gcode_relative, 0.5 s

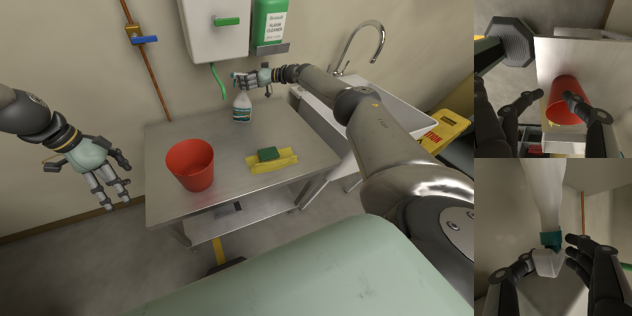R 857 -319 246, 64 72 -27, -75 67 0, 41, tips 0 -30 145, 23 28 147, 0 28 147, -23 28 147. L 477 188 231, -1 -27 -96, 100 -2 0, 29, tips 0 24 145, 23 -103 129, 0 -23 147, -23 -102 130. Camera 127 -26 631, 58 -21 -79, -34 -94 0

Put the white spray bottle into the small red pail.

T1 G91 G1 X0.0 Y-0.1 Z0.0 A0.0 B0.0 C0.0 S23.5
T1 M100 (thumb) 0.0 6.0 0.0
T1 M100 (index) 0.0 -6.8 0.0
T1 M100 (middle) 0.0 -6.8 0.0
T1 M100 (ring) 0.0 -5.4 0.0
T2 G91 G1 X0.1 Y-0.1 Z0.0
